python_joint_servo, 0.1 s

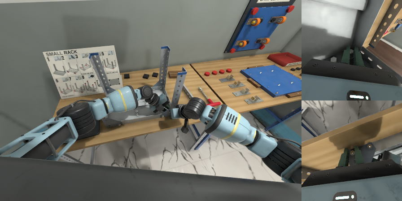R joints 63 32 -66 101 44 -69 47, 512 -95 22, 37 28 -89, -28 94 18, 18. L joints 78 9 -80 57 106 -49 -142, 545 -79 25, -3 -73 -68, 20 -67 72, 12. Torso joints 477. Base. Head 5 49. Camera 142 6 575, 66 5 -75, 8 -100 0
right.servo_j([1.106, 0.560, -1.152, 1.763, 0.761, -1.207, 0.822])
right.gripper.move(0.018)
left.servo_j([1.363, 0.163, -1.404, 0.991, 1.854, -0.861, -2.473])
left.gripper.move(0.012)
torso.move(0.477)
base.move(0.000, 0.000, 0.000)
head.move(0.081, 0.850)

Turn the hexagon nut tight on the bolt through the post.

right.servo_j([1.219, 0.394, -1.360, 1.729, 0.458, -1.564, 0.905])
right.gripper.move(0.027)
left.servo_j([1.362, 0.164, -1.402, 0.991, 1.857, -0.862, -2.475])
left.gripper.move(0.000)
head.move(0.082, 0.850)
